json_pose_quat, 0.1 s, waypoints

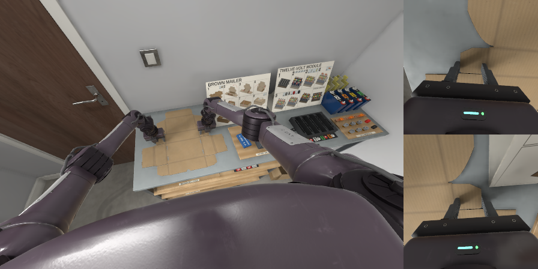R 601 -139 15, 11 5 -99, 1 -100 -4, 51. L 596 165 15, 10 -4 -99, 0 -100 4, 51. Base. Head -12 58. Camera 124 -14 777, 52 -11 -85, -21 -98 0
{"right": {"position": [0.601, -0.139, 0.015], "rotation": [0.023, -0.998, -0.003, -0.053], "gripper": 0.051}, "left": {"position": [0.596, 0.165, 0.015], "rotation": [0.022, 0.999, 0.003, 0.050], "gripper": 0.051}, "base": [0.000, 0.000, 0.000], "head": [-0.211, 1.012]}

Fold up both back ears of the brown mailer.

{"right": {"position": [0.601, -0.130, 0.023], "rotation": [0.029, -0.998, -0.005, -0.054], "gripper": 0.050}, "left": {"position": [0.596, 0.158, 0.024], "rotation": [0.028, 0.998, 0.001, 0.051], "gripper": 0.050}, "head": [-0.202, 1.012]}
